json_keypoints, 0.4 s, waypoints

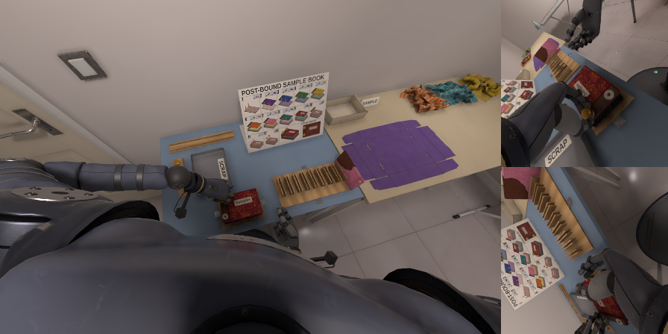R 263 -62 125, 82 57 3, 26 -33 -91, 16, tips 15 32 125, 24 62 125, 7 63 126, -9 40 66, -21 39 59. L 265 169 79, 0 0 -100, -23 97 0, 18, tips 16 -29 124, 23 -61 125, 6 -63 125, -10 -41 58, -21 -38 54. Base. Head 13 63. Camera 111 15 736, 44 11 -89, 23 -97 0
{"right": {"points": [164.9, -131.0, 122.3, 258.5, -56.2, 141.6, 267.7, -67.8, 109.1], "thumb": [15.1, 31.7, 124.8], "index": [23.9, 62.2, 125.1], "middle": [6.6, 62.7, 125.6], "ring": [-9.4, 40.2, 65.8], "little": [-21.5, 39.2, 59.2]}, "left": {"points": [264.6, 169.0, 199.0, 260.6, 187.8, 79.0, 269.3, 150.6, 79.0], "thumb": [15.6, -28.9, 123.9], "index": [23.3, -61.5, 125.1], "middle": [5.9, -62.7, 125.0], "ring": [-9.6, -40.8, 58.4], "little": [-21.0, -37.7, 54.3]}, "base": [0.0, 0.0, 0.000], "head": [0.234, 1.100]}

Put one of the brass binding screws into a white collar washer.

{"right": {"points": [165.3, -130.5, 122.2, 258.8, -55.6, 141.7, 268.1, -67.4, 108.9], "thumb": [15.0, 31.7, 124.8], "index": [23.9, 61.8, 125.1], "middle": [6.3, 62.5, 125.4], "ring": [-9.5, 40.2, 65.8], "little": [-21.3, 39.1, 58.9]}, "left": {"points": [264.4, 170.6, 198.4, 269.4, 181.3, 78.4, 259.0, 160.2, 78.4], "thumb": [15.3, -37.1, 121.9], "index": [23.0, -57.6, 123.9], "middle": [6.0, -59.2, 123.8], "ring": [-9.9, -40.1, 58.8], "little": [-20.2, -38.1, 54.1]}, "base": [0.0, 0.0, -0.001]}
